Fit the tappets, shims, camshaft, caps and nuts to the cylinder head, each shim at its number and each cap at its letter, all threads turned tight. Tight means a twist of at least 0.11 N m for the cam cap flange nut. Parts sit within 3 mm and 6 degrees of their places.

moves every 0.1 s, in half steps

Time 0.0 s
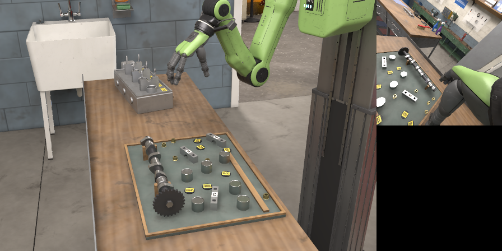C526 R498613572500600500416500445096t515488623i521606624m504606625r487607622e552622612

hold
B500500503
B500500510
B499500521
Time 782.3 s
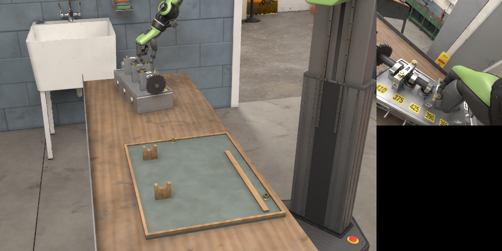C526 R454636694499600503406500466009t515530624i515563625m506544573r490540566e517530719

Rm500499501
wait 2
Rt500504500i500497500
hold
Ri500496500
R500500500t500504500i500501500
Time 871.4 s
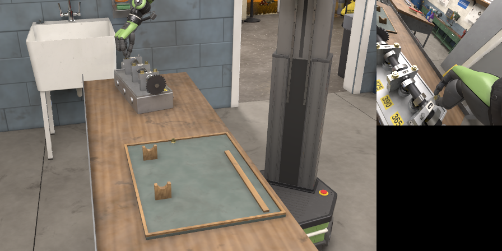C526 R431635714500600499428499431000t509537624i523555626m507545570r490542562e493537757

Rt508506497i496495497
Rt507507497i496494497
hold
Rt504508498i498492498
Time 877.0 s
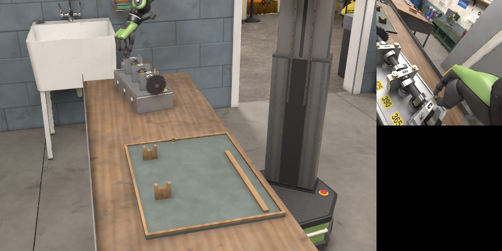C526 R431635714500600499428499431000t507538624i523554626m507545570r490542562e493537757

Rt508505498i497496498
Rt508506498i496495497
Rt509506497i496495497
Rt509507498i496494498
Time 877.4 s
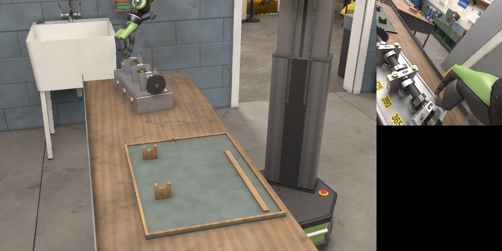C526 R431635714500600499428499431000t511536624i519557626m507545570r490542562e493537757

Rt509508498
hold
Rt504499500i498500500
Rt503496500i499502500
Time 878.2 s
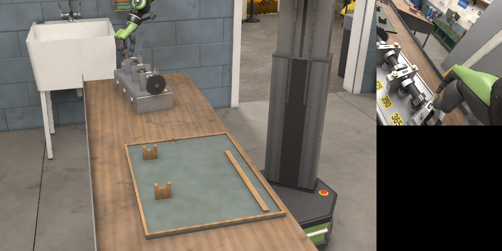C526 R430635714500600499428499431008t513531624i519562625m507545570r490542562e493537757

Rt488505500i510496500
Rt493507500i506494500
Rt500508500i500493499
Rt506509499i496491498
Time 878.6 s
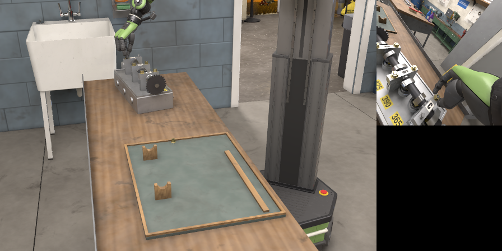C526 R431635714500600499428499431000t504537624i526556625m507545570r490542562e493537757

Rt508509499i496491498
Rt508505499i497495499
hold
hold
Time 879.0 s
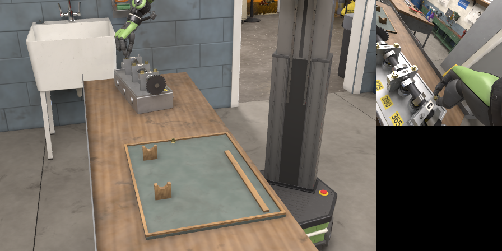C526 R431635714500600499428499431000t508537624i523554626m507545570r490542562e493537757

Rt507506498i497495498
hold
Rt506506498
Ri498496498
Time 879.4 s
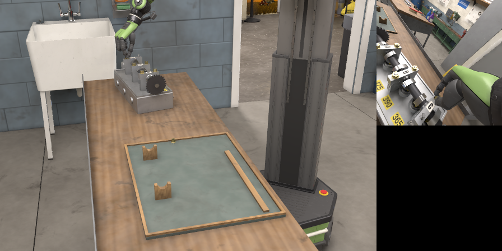C526 R431635714500600499428499431000t512537624i521554626m507545570r490542562e493537757

Rt505507498i498496498
hold
Rt499497500i500504500
Rt497495500i501506500
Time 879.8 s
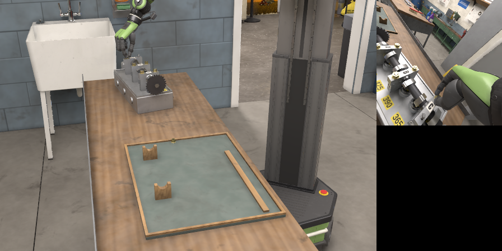C526 R431635714500600499428499431000t513536624i520557625m507545570r490542562e493537756

Ri502506500
Rt495498499i503503500
Rt494501499i505499500
Rt494503500i506496500
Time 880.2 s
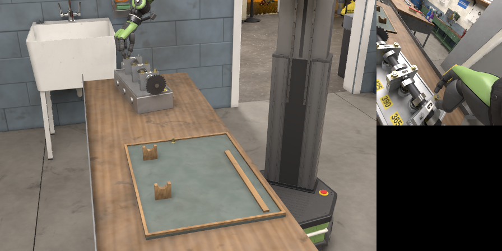C526 R430635715500600499428499431005t507533623i525561625m507545570r490542562e493537757

Rt496504500i504495500
Rt500506500i500494499
Rt505508499i497492498
Rt507509499i495491498
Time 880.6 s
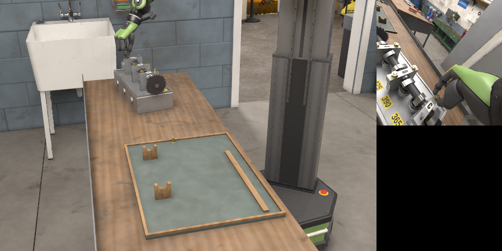C526 R430635714500600499428499431000t505538624i526554625m507545570r490542562e493537757

Rt508506500i496495499
hold
Rt507505499
hold
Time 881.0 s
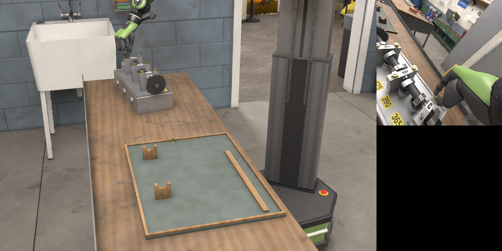C526 R431635714500600499428499431000t507538624i523554626m507545570r490542562e493537757

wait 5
Rt505507498
Rt501502499i500499499
Rt498498500i502504500
Rt498496500i503505500
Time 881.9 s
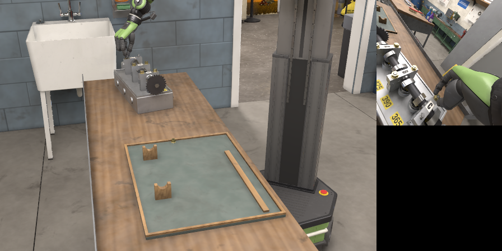C526 R431635714500600499428499431000t506537624i524556625m507545570r490542562e493537757

Rt501495500i500505500
Rt506495500i496505500
Rt509496500i492504500
Rt509497500i492503500
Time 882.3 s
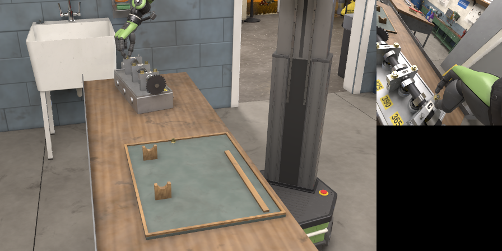C526 R431635714500600499428499431007t512532624i520562625m507545570r490542562e493537757

Rt499500500i499500500m500500501
Rt501499501i497501500m500499504r500498503
Rr500498504
Rm500499504
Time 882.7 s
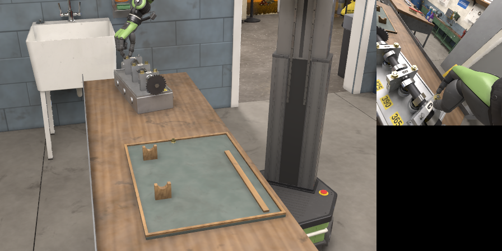C526 R430635714500600499428499431009t514530625i516563625m507544573r490540565e493537757

R500502500t502500500i499500500r500500502
hold
R500502500
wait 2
Rt500505500i500495500
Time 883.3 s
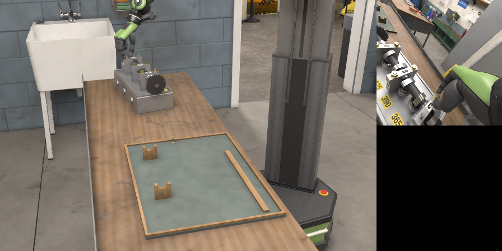C526 R430636714500600499427499431008t515531624i515563625m507544575r490540566e493537757

hold
Rt500505500i501495500
Rt500505500i500500499
Rt500501499i501497499
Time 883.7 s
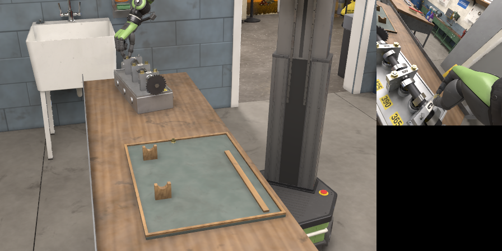C526 R430636714500600499427499431003t515535625i516561626m507544575r490540566e493537757

Rt500505498i501493498m500500498r500500499
Rt500505498i501491498m500500497r500500497
hold
Rm500500497r500500497
Rm500500497r500500497
